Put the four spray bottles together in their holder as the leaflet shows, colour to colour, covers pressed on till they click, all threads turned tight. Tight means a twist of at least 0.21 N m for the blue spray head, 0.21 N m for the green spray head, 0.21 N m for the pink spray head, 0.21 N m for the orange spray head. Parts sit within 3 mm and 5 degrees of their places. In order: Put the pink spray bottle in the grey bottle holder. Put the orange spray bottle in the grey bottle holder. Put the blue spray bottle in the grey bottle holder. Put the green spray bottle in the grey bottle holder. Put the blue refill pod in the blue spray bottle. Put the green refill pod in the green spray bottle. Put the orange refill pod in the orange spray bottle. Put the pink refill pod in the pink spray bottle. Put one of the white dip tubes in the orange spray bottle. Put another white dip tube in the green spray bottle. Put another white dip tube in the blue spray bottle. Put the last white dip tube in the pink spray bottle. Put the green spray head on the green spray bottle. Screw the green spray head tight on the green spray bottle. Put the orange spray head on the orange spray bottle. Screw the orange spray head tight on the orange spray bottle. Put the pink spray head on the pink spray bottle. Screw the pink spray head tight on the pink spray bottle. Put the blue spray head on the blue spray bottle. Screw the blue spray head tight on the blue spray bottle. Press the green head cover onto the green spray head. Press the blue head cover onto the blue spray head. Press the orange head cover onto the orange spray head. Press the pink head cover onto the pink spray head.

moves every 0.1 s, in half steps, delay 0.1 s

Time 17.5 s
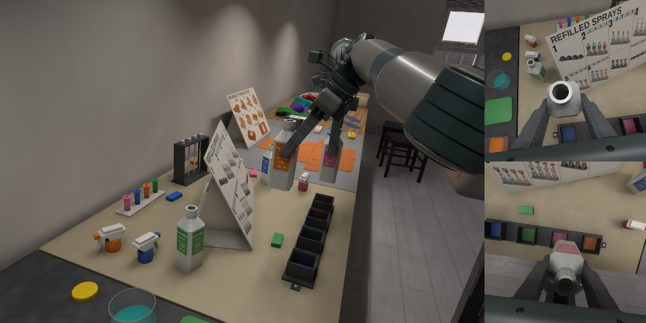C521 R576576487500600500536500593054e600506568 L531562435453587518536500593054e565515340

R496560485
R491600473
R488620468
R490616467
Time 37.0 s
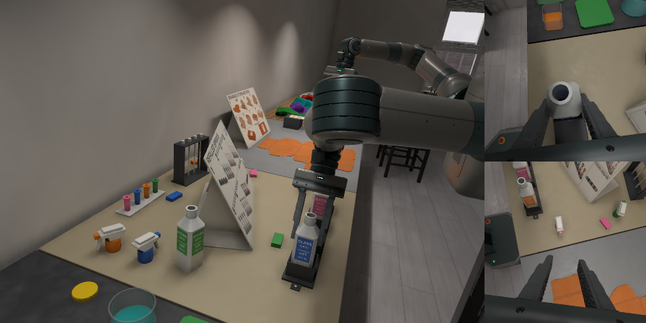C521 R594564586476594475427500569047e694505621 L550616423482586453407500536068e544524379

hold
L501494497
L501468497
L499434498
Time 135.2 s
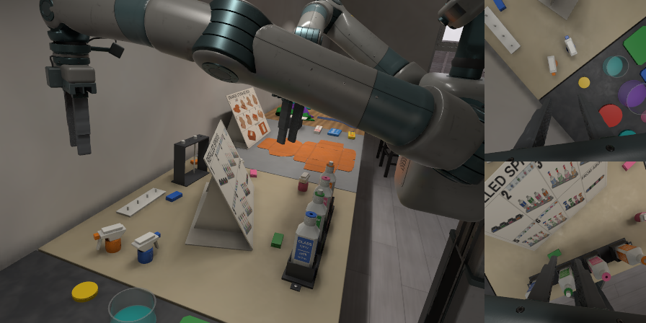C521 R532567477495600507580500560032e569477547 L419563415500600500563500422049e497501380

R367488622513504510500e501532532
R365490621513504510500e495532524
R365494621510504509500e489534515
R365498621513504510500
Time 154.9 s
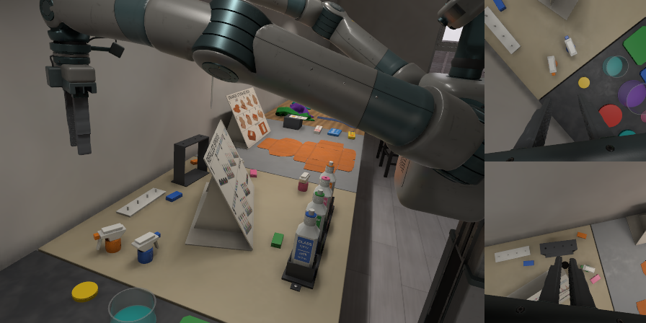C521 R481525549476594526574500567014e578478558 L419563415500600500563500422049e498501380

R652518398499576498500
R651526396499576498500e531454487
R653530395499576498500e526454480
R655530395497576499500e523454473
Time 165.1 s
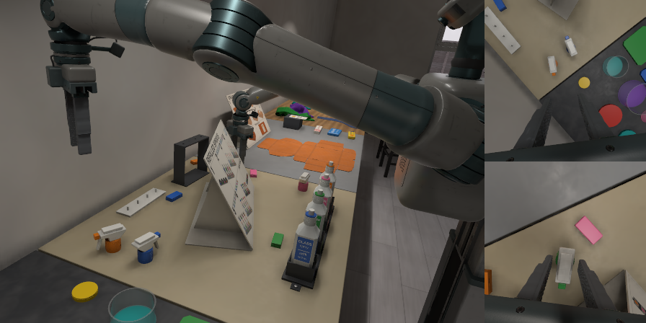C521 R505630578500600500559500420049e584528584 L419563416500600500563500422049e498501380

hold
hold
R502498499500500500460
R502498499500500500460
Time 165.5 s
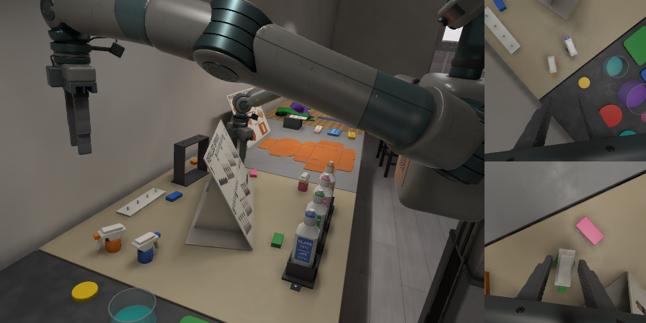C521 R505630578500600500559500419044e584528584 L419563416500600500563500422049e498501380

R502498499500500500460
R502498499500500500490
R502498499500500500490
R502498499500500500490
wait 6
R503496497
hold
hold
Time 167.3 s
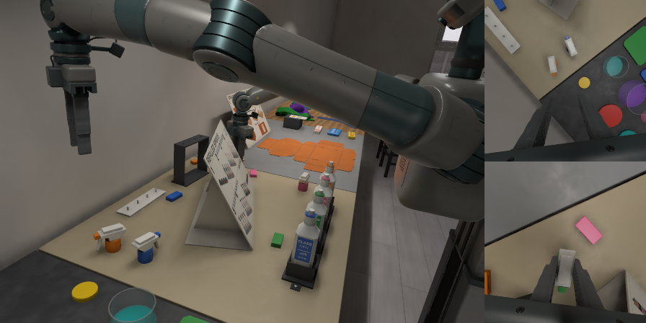C521 R506625577500600500561500420027e586523585 L419563416500600500563500422049e498501380

R568370425504428505500
R591386402505406507500
R604404388503390507500
R611414379502380510500e583458527
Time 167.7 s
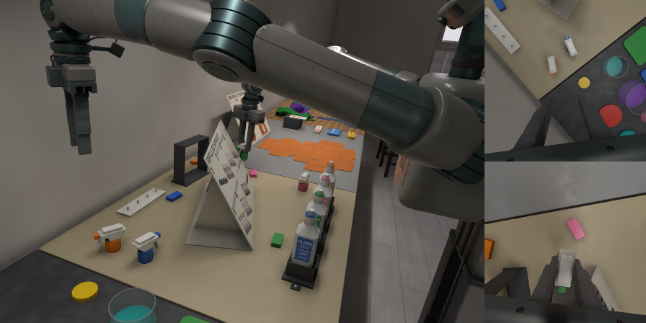C521 R515606567496600502585505448027e598512589 L419563416500600500563500422049e498501380

R613420373499376509500e580466525
R613422367498374510500e568468517
R608426360498372510500
R601430355495370509500
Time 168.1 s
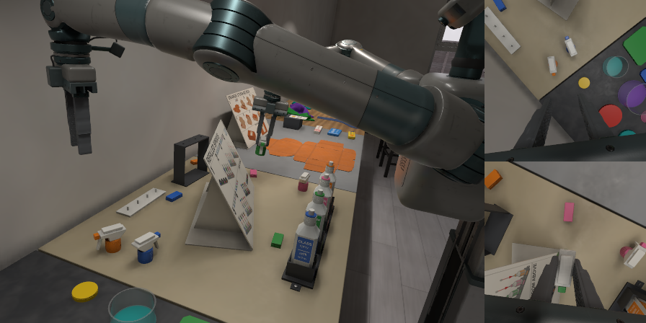C521 R532593548489599498599511509027e611506593 L419563416500600500563500422049e497502380

R592436348492370508500
R581442344490370507500e487482490
R571448339489370505500e459480481
R563452336487370505500e435478469
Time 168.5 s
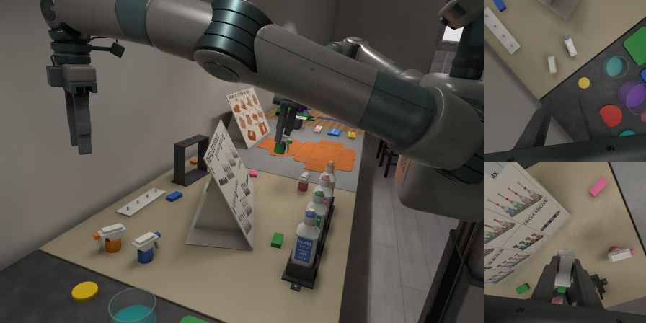C521 R545584525489599488571516569027e611503592 L419563416500600500563500422049e497502381

R554456331486368504500e404482454
R545462326486368502500e382484442
R536468324487368499500e356490422
R528472321486370497500e337502402
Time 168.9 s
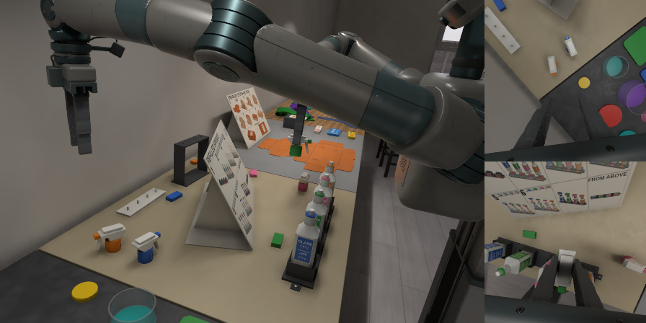C521 R553577500499598478511522597027e596499584 L419563416500600500563500422049e497502381

R522474321485370496500e327508380
R522478323486372493500e325516360
R520482328487374490500e330522340
R520490339490380491500e343532332
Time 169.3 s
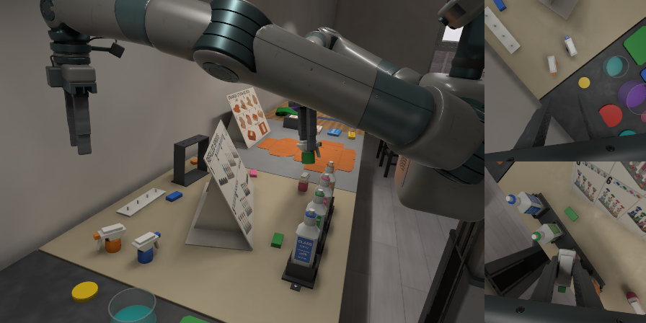C521 R556574474518596478448528580027e569500564 L419563416500600500563500422049e497501380

R516514376492406492500e378544361
R512538417493436494500e416548401
R511540459e456538447
R506526484497486499500e480524478
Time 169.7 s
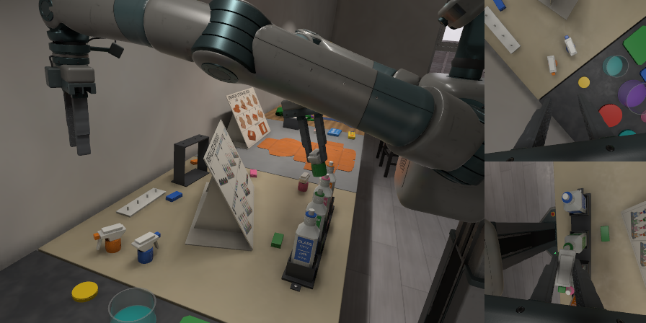C521 R558576454532594487418534545027e553506546 L419563415500600500563500422049e497501380

Re493512494
hold
R502500499
hold
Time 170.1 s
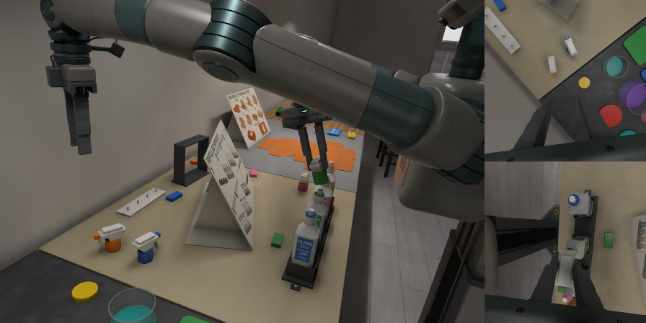C521 R558578453532594487416535542027e552507545 L419563416500600500563500422049e498501380

hold
hold
R504500505
hold
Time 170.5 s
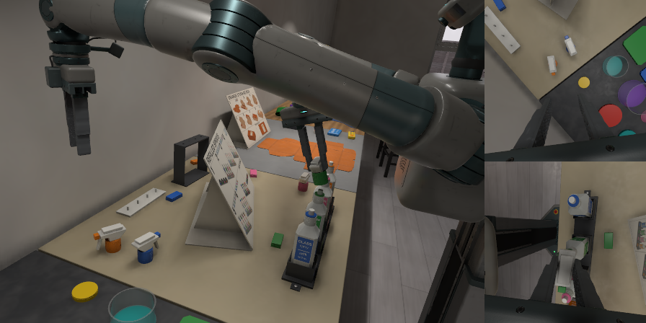C521 R558578453532594487416535542027e552507545 L419563415500600500563500422049e497502380

hold
hold
hold
R503508501
R503518501
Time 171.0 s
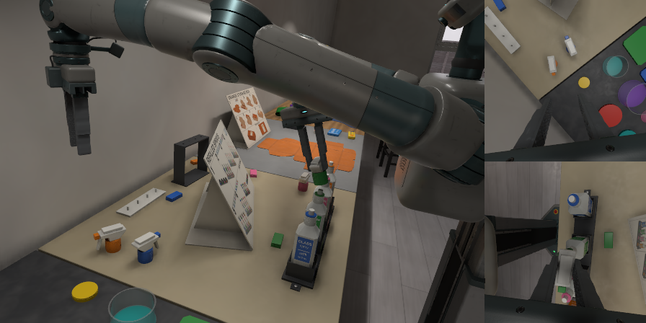C521 R558579454532594487416535542027e552507545 L419563415500600500563500422049e497501380

R503528501
R503532501
R503530501
R503526501
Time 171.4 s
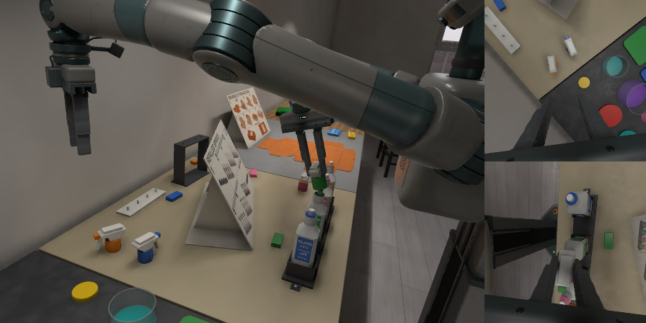C521 R558583454532594487416535542027e551510545 L419563415500600500563500422049e497501380

R503518503
R503514503
R504508500
R506504499501500502500
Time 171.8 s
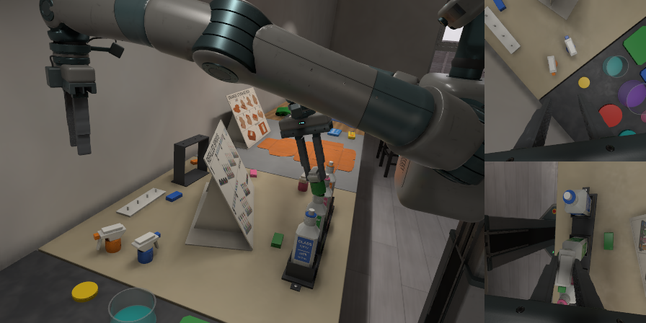C521 R558586454532594487416535542027e551512545 L419563415500600500563500422049e497501380

R510502498
R512500497502500506500
R514500496503500512500
R514500496505500517500
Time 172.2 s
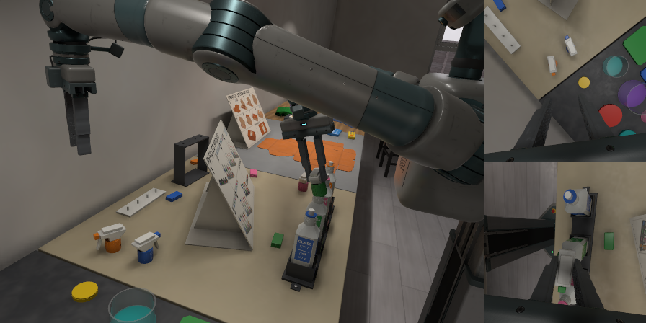C521 R559587453530595488415532543027e551511544 L419563415500600500563500422049e497501380

R512500497508500523500e502456480
R514500496511500526500
R514500496512500528500
R512502497513500529500
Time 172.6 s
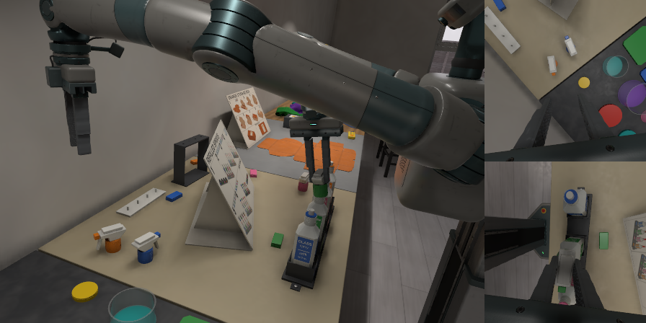C521 R561587453518598493412519544027e551503540 L419563415500600500563500422049e497501380

R510504498510500528500
R509504501508500525500
R507504501506500519500
R505506502505500513500
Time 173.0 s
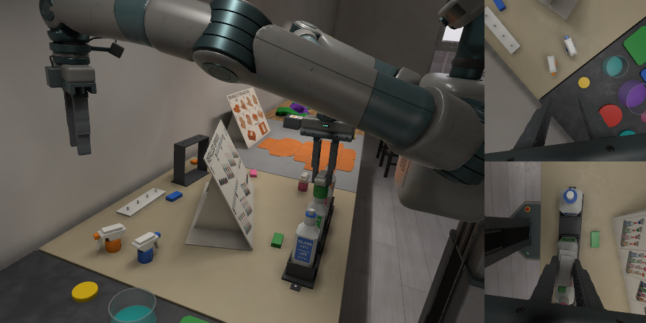C521 R562588452504600498411504545027e551497534 L419563415500600500563500422049e497502381

R503506501504500509500
R503506501
R503504501
hold
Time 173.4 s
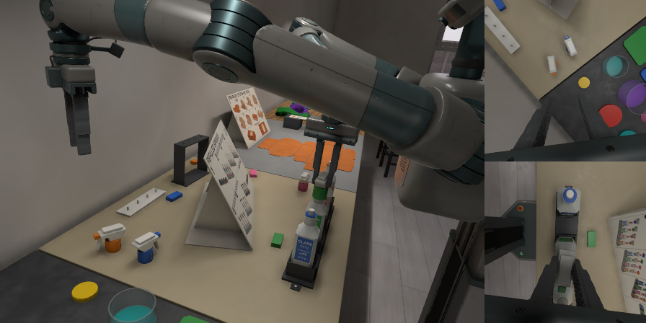C521 R562589452500600500411500545027e550496532 L419563415500600500563500422049e497502381

hold
hold
hold
hold
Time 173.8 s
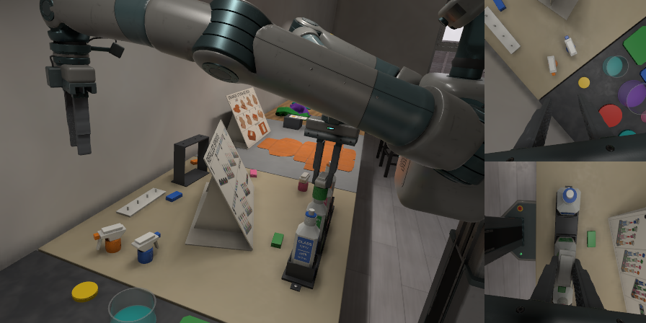C521 R562589452500600500411500545027e550496532 L419563415500600500563500422049e497502381

hold
hold
hold
R503500501500528500500
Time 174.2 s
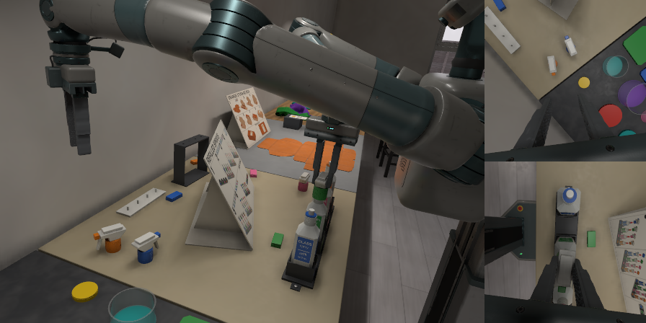C521 R562589452500600500411500545027e550496532 L419563415500600500563500422049e497502381

R503500501500558500500e506486498
R503500501500598500500
R503500501500626500500e511466491
R503500501500644500500
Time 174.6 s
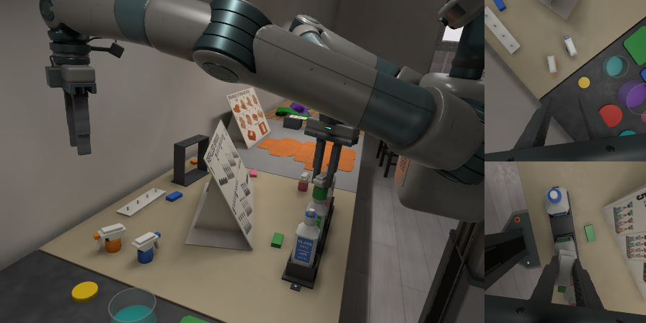C521 R561589452500600500435500576027e551493531 L419563415500600500563500422049e497501381

R503502501500654500500e516458487
R503502501500658500500
R503502501500658500500e517456484
R503502501500658500500
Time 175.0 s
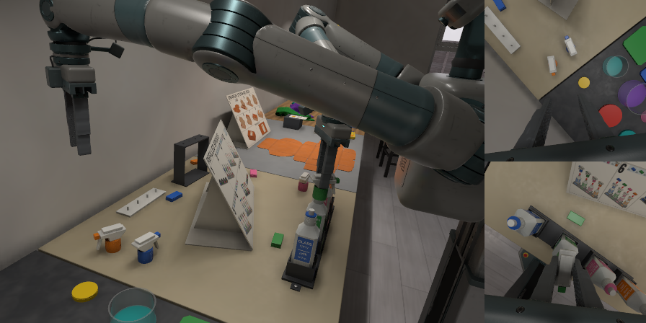C521 R561589452500600500511500599027e554486528 L419563415500600500563500422049e497502381

R503502501500658500500e518454481
R503502501500660500500
R503502501500660500500e522452475
R503502501498660501500
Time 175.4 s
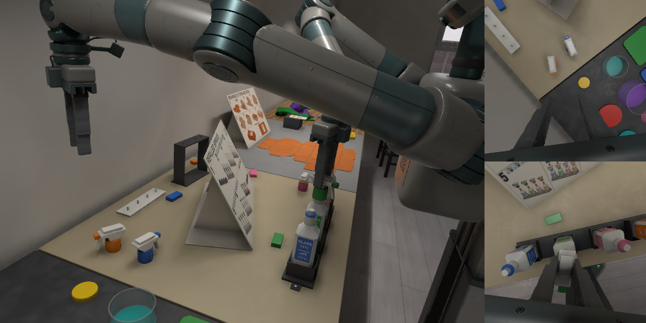C521 R561589453500600501581500558027e557478524 L419563415500600500563500422049e497502381

R503502503498660501500e528448469
R503502501498658501500
R503502501500658500500
R504502500500658500500e531446454
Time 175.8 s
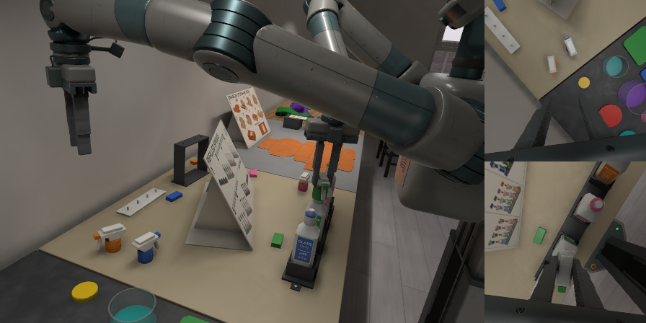C521 R562589453500600500598500478027e561469519 L419563415500600500563500422049e497502381

R504502500500660500500
R504502500500660500500
R504502500500660500500e541442433
R503502501500658500500
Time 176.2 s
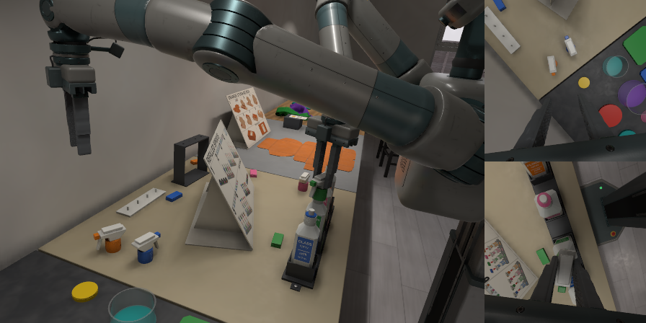C521 R562589453501600500549500413027e567460511 L419563415500600500563500422049e497502381

R503502501500658500500
R503502501500658500500
R503502501502660499500
R503502501502660499500
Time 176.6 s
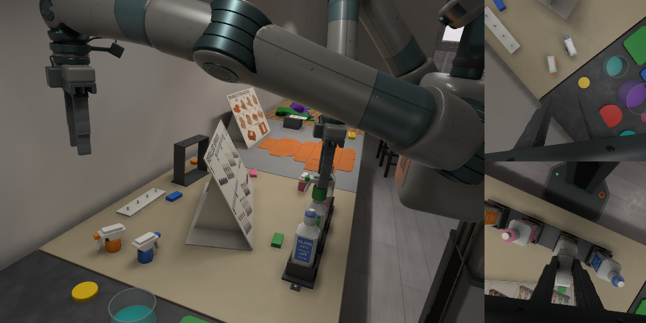C521 R562589452501600499468500405027e575451498 L419563415500600500563500422049e497502381

R503502501502660499500
R503502501502658499500
R503502501502654499500
R503500501502638499500
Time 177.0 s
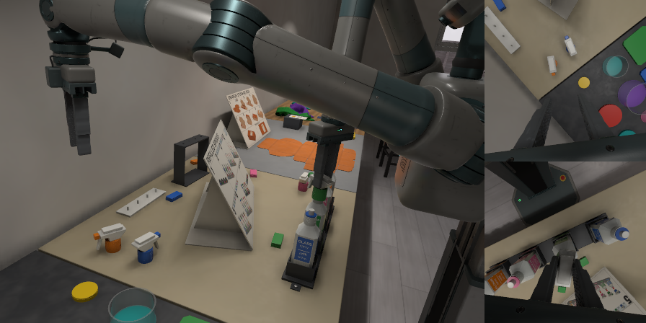C521 R562590452500600499408500460027e583446484 L419563415500600500563500422049e497502381

R503500501502614499500e517496458
R503500501502576499500
Re497504497
hold
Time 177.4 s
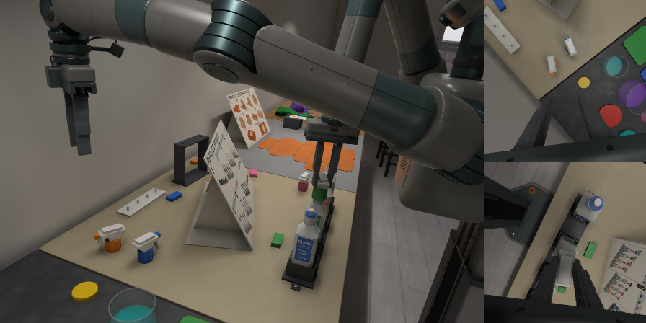C521 R561590452500600500400500509027e586445478 L419563415500600500563500422049e497502381

hold
hold
hold
R505500502500500500535
hold
